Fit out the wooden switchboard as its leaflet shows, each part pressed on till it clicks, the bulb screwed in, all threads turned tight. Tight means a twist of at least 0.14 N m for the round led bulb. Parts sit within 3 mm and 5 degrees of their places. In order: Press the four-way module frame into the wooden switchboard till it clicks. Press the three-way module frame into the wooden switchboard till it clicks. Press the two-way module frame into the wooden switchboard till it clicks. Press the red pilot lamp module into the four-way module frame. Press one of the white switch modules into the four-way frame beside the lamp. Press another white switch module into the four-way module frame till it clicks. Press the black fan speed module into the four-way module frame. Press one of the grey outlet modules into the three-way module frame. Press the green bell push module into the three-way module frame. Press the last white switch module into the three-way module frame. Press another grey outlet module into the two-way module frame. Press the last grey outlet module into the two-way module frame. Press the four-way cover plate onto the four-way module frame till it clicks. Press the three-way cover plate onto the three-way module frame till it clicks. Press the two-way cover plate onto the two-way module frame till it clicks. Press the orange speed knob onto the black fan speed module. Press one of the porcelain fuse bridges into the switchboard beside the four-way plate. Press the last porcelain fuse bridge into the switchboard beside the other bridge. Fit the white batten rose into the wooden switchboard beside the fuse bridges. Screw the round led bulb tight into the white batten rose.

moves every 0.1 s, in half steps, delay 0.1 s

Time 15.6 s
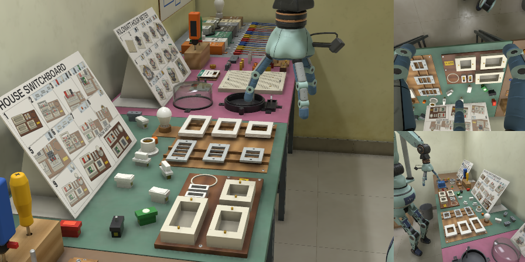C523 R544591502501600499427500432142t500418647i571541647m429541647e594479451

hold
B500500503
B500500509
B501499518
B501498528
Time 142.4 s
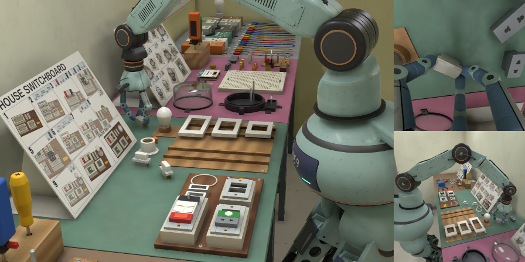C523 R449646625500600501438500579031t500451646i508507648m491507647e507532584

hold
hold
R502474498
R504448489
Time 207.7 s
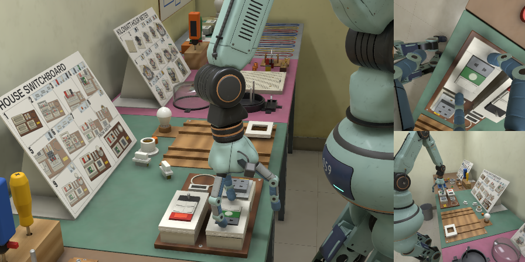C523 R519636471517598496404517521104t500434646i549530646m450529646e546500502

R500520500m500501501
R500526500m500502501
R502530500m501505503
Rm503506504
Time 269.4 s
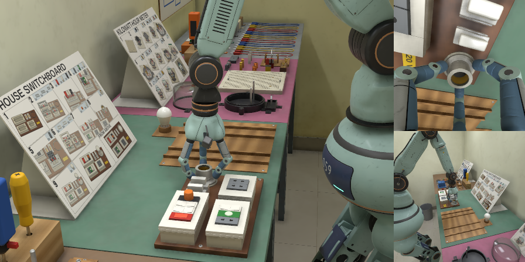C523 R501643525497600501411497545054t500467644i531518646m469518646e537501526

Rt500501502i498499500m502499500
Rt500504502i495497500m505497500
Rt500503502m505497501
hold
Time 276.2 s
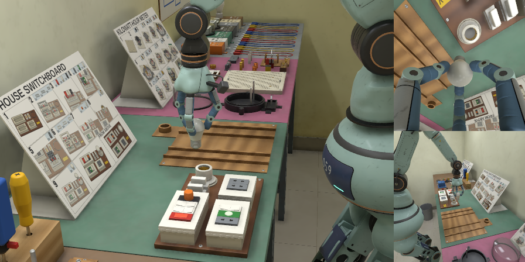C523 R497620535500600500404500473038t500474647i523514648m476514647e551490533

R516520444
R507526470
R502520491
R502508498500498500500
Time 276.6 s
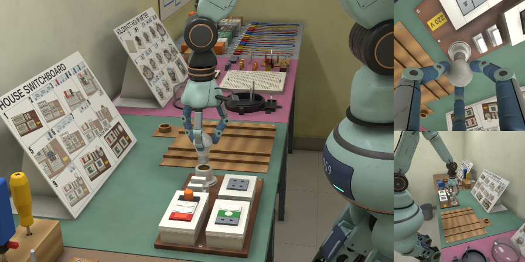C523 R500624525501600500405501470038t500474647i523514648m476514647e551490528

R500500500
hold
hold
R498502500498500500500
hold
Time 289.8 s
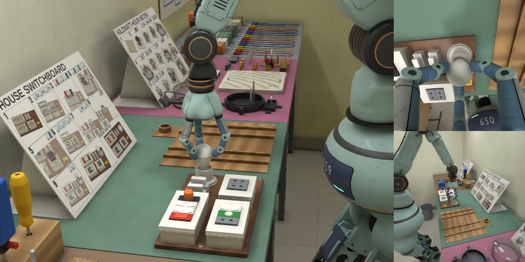C523 R500630525501600499580500561039t500473646i524514646m476514646e546493527

R500500500500566500500
R500500500500532500500
Rt500504498i494499498m504497498
hold
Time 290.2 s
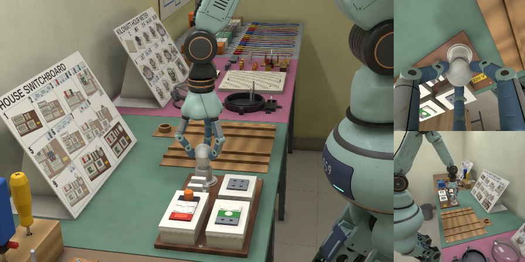C523 R500630525501600499597500525039t500473646i524514646m476514646e546493527

hold
Rt500502499i497499499m503499499
Rt500500501i500499500m501500500
Rt500498500i502501500m498501500
Rt500496500i503502500m496502500
Rt500492500i506504500m493504500
Rm496503500
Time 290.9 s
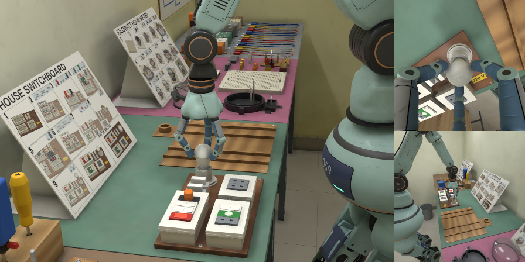C523 R500630525501600499597499525046t500469646i526516646m473516646e546493527

Ri504502500
Rt500499500
R500500500500488500500
R500500500500470500500
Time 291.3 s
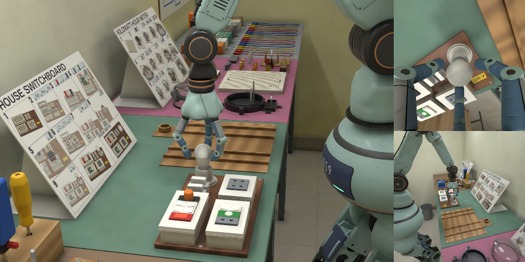C523 R500630525501600499596499526056t500464647i531518647m469518646e546493527

R500500500500444500500
R500500500500414500500
R500500500500398502500
R500500500500394502500
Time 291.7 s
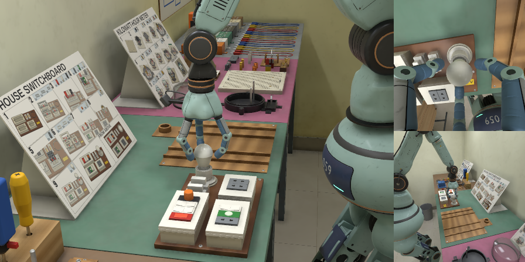C523 R500630525501600499572500570056t500464647i531518647m470518646e546493527

R500500500500390500500
R500500500500390500500
R500500500500392502500
R500500500500392502500
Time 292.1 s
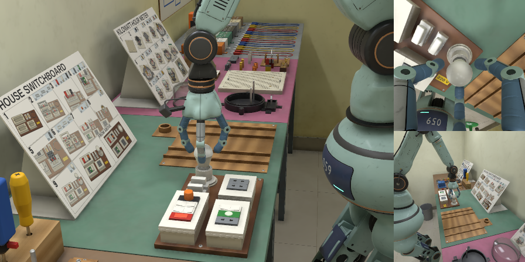C523 R500630525501600499498501600056t500464647i531518647m470518646e546493527

R500500500500392500500
R500500500500390500500
R500500500500392500500
R500500500500392502500
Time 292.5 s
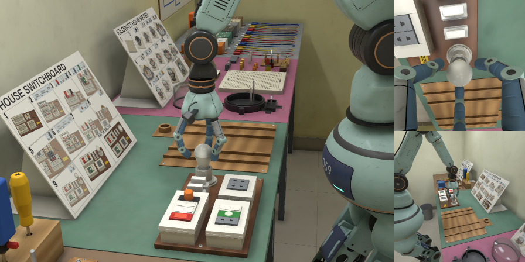C523 R500630525501600499426501567056t500464647i531518647m470518646e546493527

R500500500500392502500
R500500500500392500500
R500500500500392500500
R500500500500392502500
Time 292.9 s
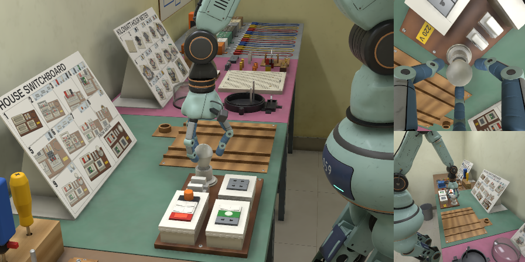C523 R500630525501600499400501492056t500464647i531518647m470518646e546493527

R500500500500392502500
R500500500502392500500
R500500500502392500500
R500500500500392502500
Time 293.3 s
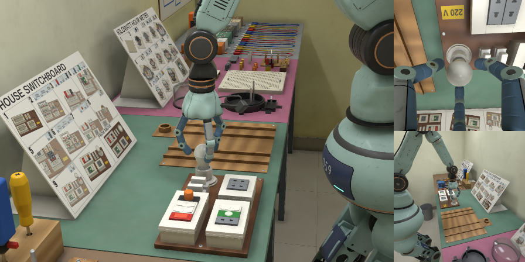C523 R500630525501600499438500422056t500464647i531518647m470518646e546493527

R500500500500390502500
R500500500500392502500
R500500500500392500500
R500500500500392500500
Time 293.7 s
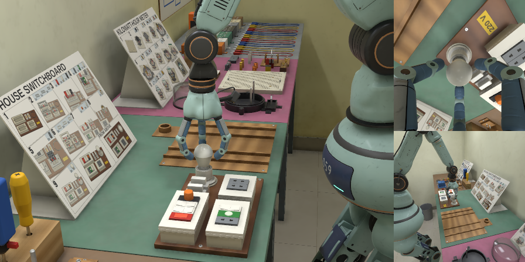C523 R500630525500600499514499401056t500464647i531518647m470518646e546493527

R500500500500390502500
R500500500500390502500
R500500500502398502500
R500500500500408502500
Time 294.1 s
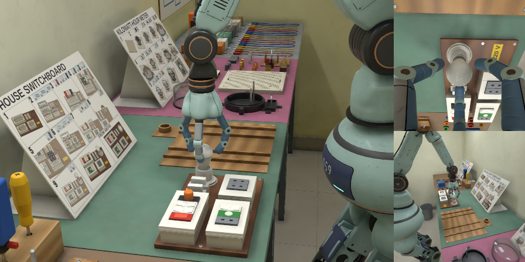C523 R500630525501600499582499442056t500464647i531518647m470518646e546493528

R500500500500434500500
R500500500500470500500
hold
hold
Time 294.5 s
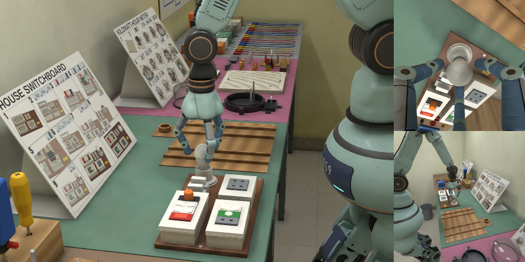C523 R500630525501600499598499478056t500464647i531518647m470518646e546493527

Rt500505500i496497500m503498501
hold
Rt500505500i496497500m504498500
Rt500505500i496498500m505497500
Rt500505500i496498500m505497500
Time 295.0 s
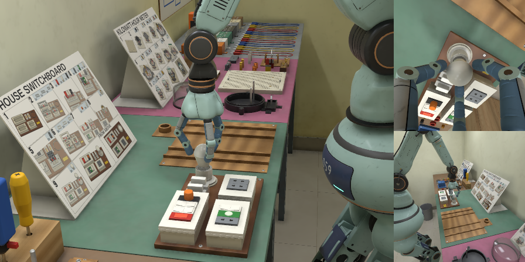C523 R500630525501600499597499478047t500469647i528516647m472516647e546493527

Rt500505500i496498500m504497500
Rt500500499i499500500m505497500
Rt500503498i496498498m504497498
Rt500507497i492495496m508495496
Rt500506499i494496498m506497497
R500500500500504500500t500506499i493496498
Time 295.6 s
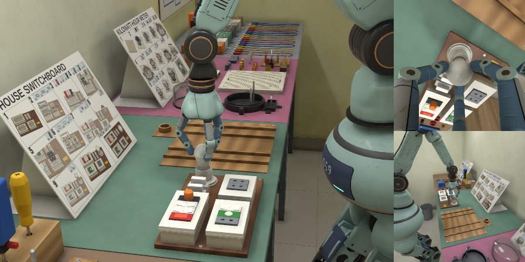C523 R500630525501600499597499478040t500472646i525514646m477513647e546493527

R500500500500520500500t500506498m507496497
R500500500500542500500i492496497m508495497
R500500500500572498500t500506498
R500500500500596498500i491495497
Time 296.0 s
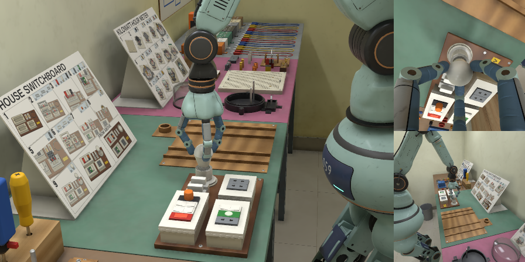C523 R500630525500600499593499462039t500473646i525514646m477514646e546493527

R500500500500606498500t500507498
R502500500500608500500
R500502500500608500500
R500500500500610498500
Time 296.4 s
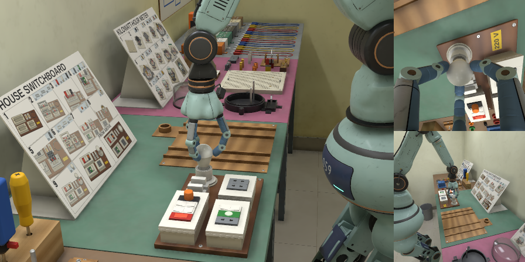C523 R500630525500600499541499409039t500473646i525514646m477514646e546493527

R500500500498608498500
R500502500498610498500
R502500500500610498500
R500500498500608498500
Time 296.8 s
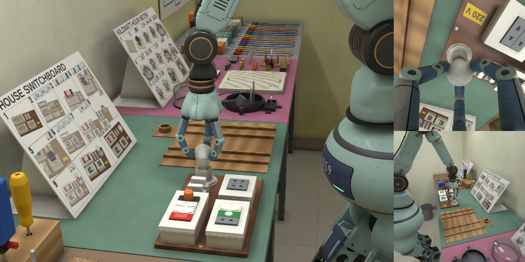C523 R500630525500600499461499408039t500473646i525514646m477514646e546494528

R500502498500608500500
R500500500500610500500
R500500500498608500500
R500502498498608500500
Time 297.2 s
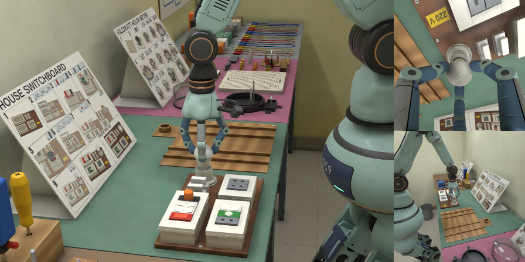C523 R500630525501600500406500466039t500473646i524514646m477514647e546494527

R500500498500610498500
R500500498500608498500
R500502498500608500500
R500500500500608500500
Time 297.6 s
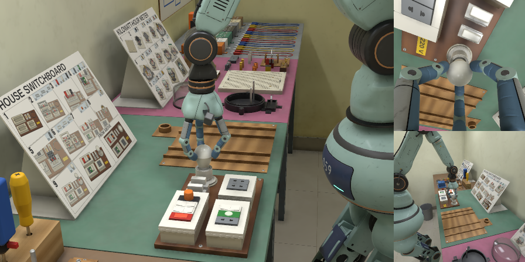C523 R500631525501600499411501545039t500473646i524514646m476514647e546494527

R500500500498608500500
R500502500498610500500
R500500500500608500500
R500500500500608498500
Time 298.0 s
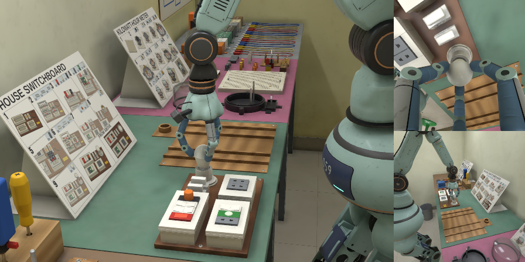C523 R500631525500600499472501596039t500473646i524514646m477514646e546494527

R500502498500608498500
R500502500500608500500
R500500500500610500500
R500500500500608498500
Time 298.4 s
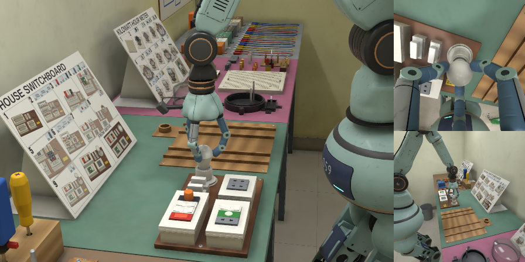C523 R500631525501600499550500586039t500473646i524514646m477514646e545494527

R500502500500596498500
R500502500500580500500
R500500500500546500500
R500500500500518500500
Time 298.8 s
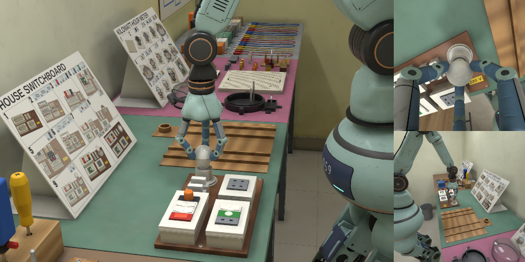C523 R500631525501600499595500531039t500473646i524514646m477514646e545494527

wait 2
Rt500505499i493497498m506496498
Rt500502499i498499499m502498499
Rt500499500i501500500m499501500
Rt500497500i503501500m497502500
Rt500495500i504502500m496503500
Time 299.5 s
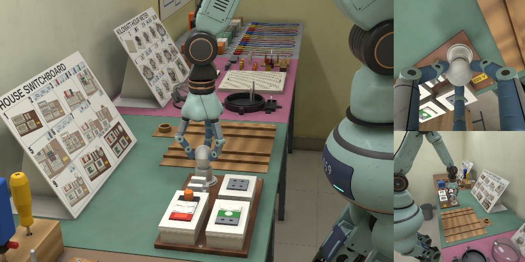C523 R500631525501600499597500524041t500472647i525514647m476514647e545494527

Rt500492500i506504500m493504500
Rt500494500i504503500m495503500
Rt500497500m497501500
R500500500500496500500
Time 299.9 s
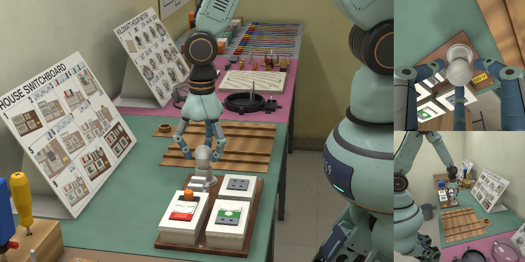C523 R500631525501600499597500524055t500464647i531517647m470518647e545494527

R500500500500480500500
R500500500500458500500
R500500500500428500500
R500500500500404502500
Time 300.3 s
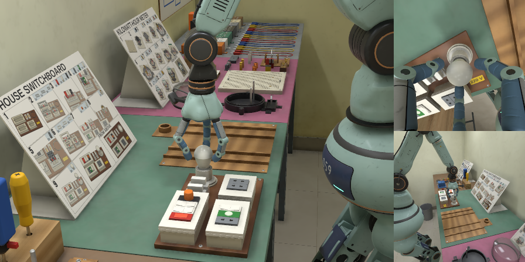C523 R500631525501600499592500539056t500464647i531518647m469518647e545494527

R500500500500396502500
R500500500500392500500
R500500500500394500500
R500500500500392502500
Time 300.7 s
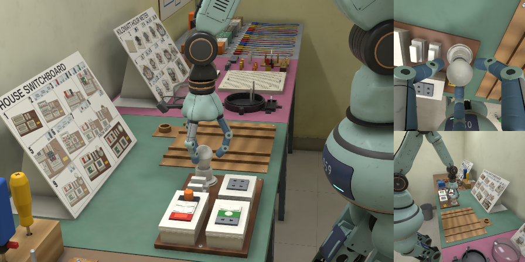C523 R500631525501600499540500592056t500464647i531518647m469518647e545494527

R500500500500394502500
R500500500500392500500
R500500500500392500500
R500500500500392502500
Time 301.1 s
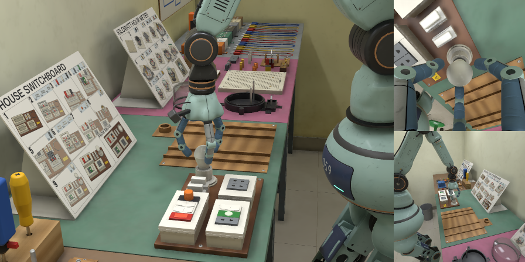C523 R500631525501600499461501592056t500464647i531518647m469518647e545494527

R500500500500394502500
R500500500500394500500
R500500500500392500500
R500500500500392502500
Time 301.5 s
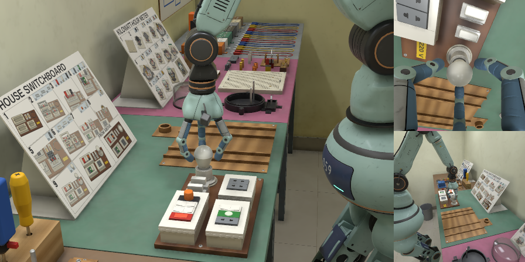C523 R500631525501600499406501535056t500464647i531518647m469518647e545494527

R500500500500392502500
R500500500502394500500
R500500500502392500500
R500500500500392502500
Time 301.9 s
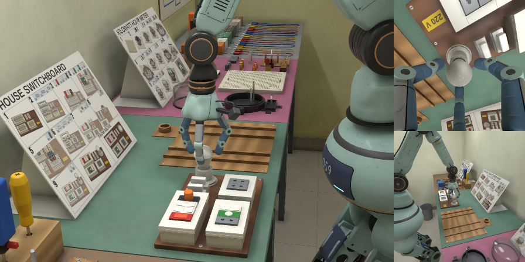C523 R500631525501600499410500456056t500464647i531518647m469518647e545494527

R500500500500394502500
R500500500500394500500
R500500500500394500500
R500500500500394502500
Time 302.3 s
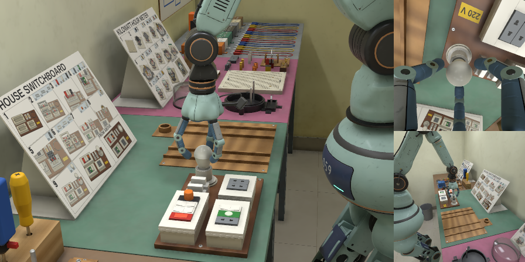C523 R500631525501600499471499404056t500464647i531518647m469518647e545494527

R500500500500392502500
R500500500500394500500
R500500500502406500500
R500500500500420502500
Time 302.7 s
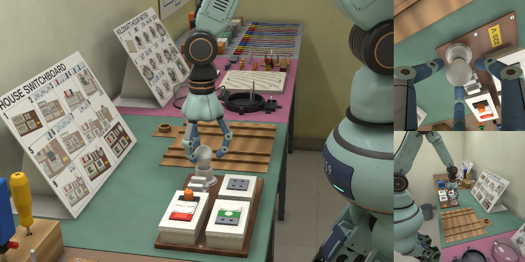C523 R500631525501600498549498413056t500464647i531518647m469518647e545494527

R500500500500452502500
R500500500500484500500
hold
R500500500500500500500
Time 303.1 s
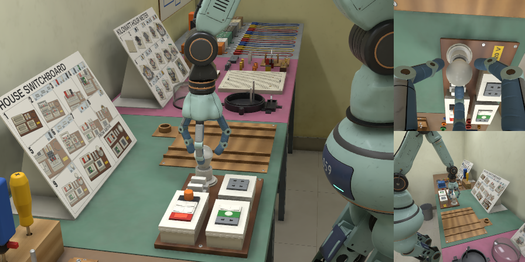C523 R500631525501600499578499437056t500464647i531518647m469518647e545494527

Rt500505500i495498500m505497500
hold
Rt500505500i496498500
Rt500505500i496497500m505497500
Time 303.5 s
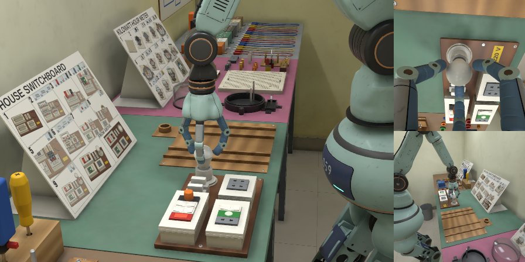C523 R500631525501600499578499437047t500468647i527516647m473516647e545494527

Rt500505500i496497500
Rt500502500i496497500m505497500
Ri498499499m502499499
Rt500505498i495497498m506497498
R500502500500504500500t500508497i491495496m509495496
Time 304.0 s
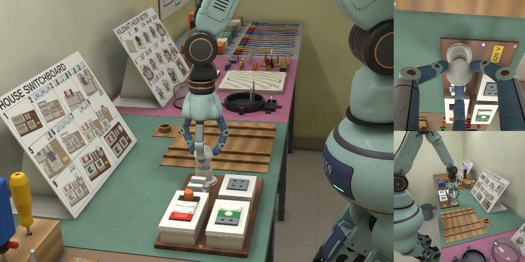C523 R500631525501600499578499437041t500471647i525514647m476514647e545494527

R500500500500520500500
R500500500500542500500m508495497
R500500500500572500500
R500500500500594498500
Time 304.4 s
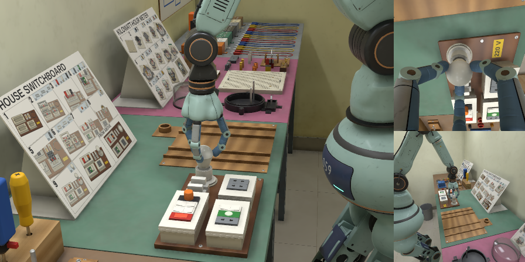C523 R500631525500600499561499421039t500472646i524514646m477514646e545494527

R500500500500606498500
R500500500500608498500
R500500500500608500500
R500500500500608500500
